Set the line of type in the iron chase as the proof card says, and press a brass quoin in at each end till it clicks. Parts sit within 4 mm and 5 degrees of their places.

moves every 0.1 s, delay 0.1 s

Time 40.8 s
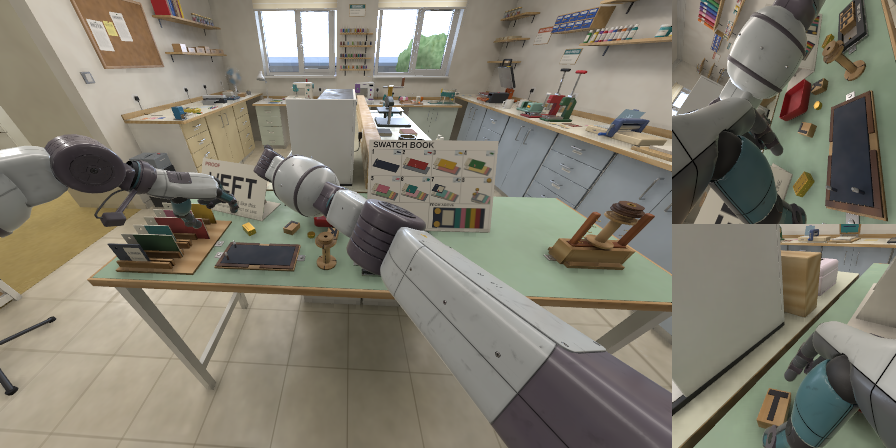C536 R468610456485584552596500529044t522514653i521602654m509554593e520565329 L420582372493591541414516451049t521490653i521395655m509446593e335534247

R498508505t499500500e490495496
R499505503e494496497
Re498497498
hold
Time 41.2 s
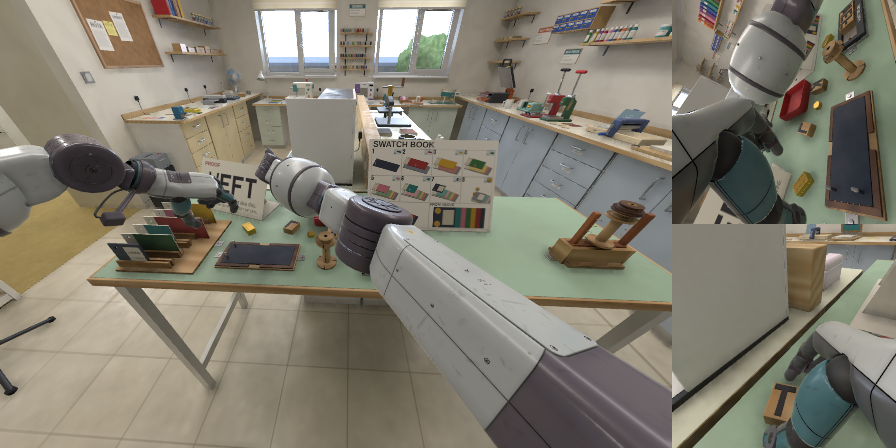C536 R467613459485584552596500529044t521514653i521602655m509554593e515562328 L420582372493591541414516451049t521490653i521395655m509446593e336534247

hold
hold
R499500499t500502500i500498500 L500500502500499499500
Rt500505500i500495500 L500499503500497498500
Rt500509500i500491500 L499499506500493495500
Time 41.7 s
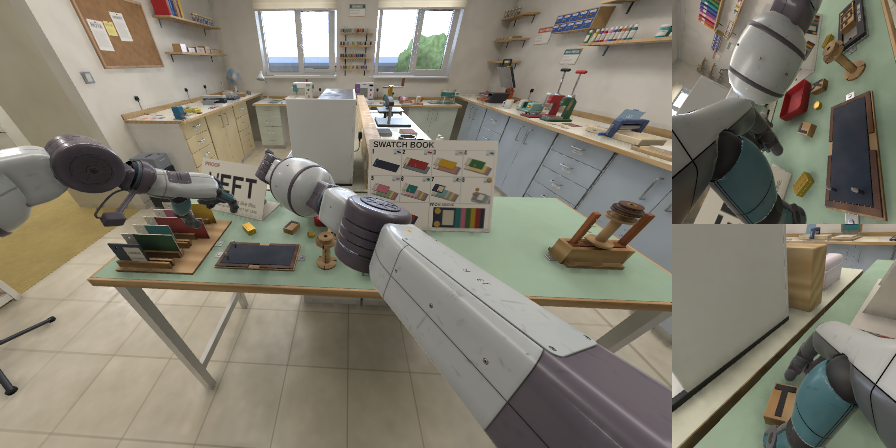C536 R467614459485584552596500529044t521514653i521602655m509554593e514562328 L420582373493591541414516451049t521490653i521395655m509446593e336534247

Rt500511500i500490500 L499499508501490493500
Rt500511500i501489500 L498499511501487491500
Rt500499500i500499500 L498499512500485490500
Rt501503499i501495499m500500499 L498500513500484490500
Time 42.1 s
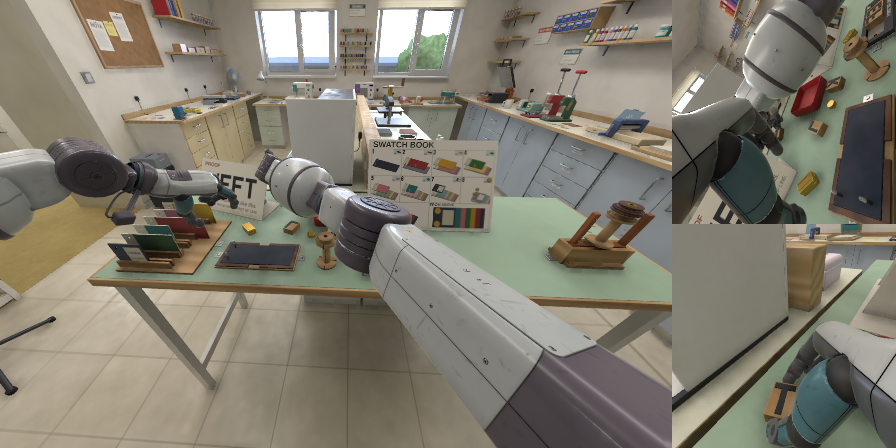C536 R467614458485584552596500529028t521524653i522592655m509554593e514562328 L420581376496591541423523441049t521490653i521395655m509446593e335534247

Rt501510498i502488498m500500496 L498502513500484490500
R500497500t501518497i502482497 L498502513500484490500
R501492499500499500500m500500496 L498502513499484490500
R504485494500497500500t501519496i502482496m500500496 L498503512499484490500e503504507
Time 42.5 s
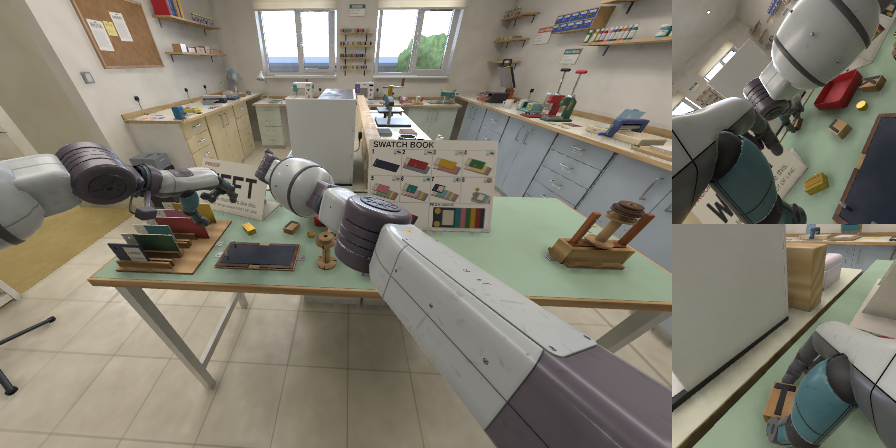C536 R467613458485584552596500529027t521524653i522590654m509554590e515562328 L419582381501592539442532425049t521490653i521395655m509446593e336536248

R508480488500495500500t502519496m500500496 L498505512499484490500
R513475480499492499500m500500496e563502514 L499505511499485491500
R517475473498490499500m500500496e570503512 L500507510499486491500
R522475466498488497500e574501509 L499506510499486491500
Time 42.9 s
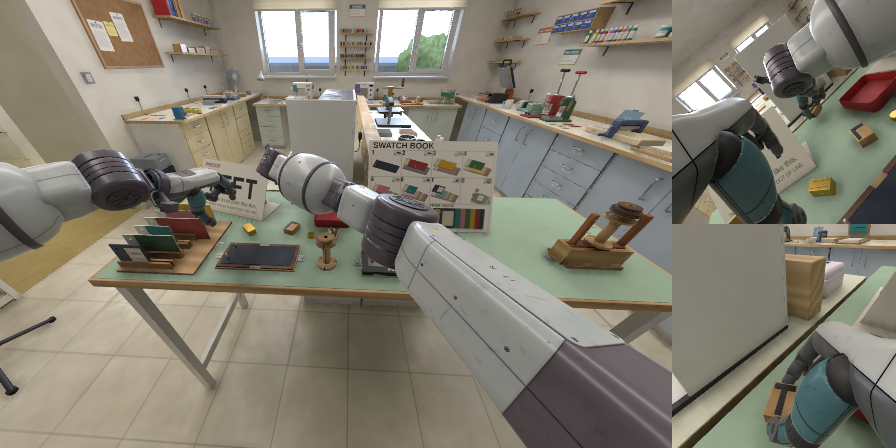C536 R469607454482584551594499535026t521525653i522590654m509554585e531563332 L419584386505593537465537414049t521490653i521395655m509446593e337539251

R526477460497486495500m500500496e574501503 L498506510498485490500
R529481455497485493500e573498499 L498508510497484490500
R531484454497485491500e567496496 L498509510497484490500
R532488453498485490500m500502498e563495493 L499510509497484491500
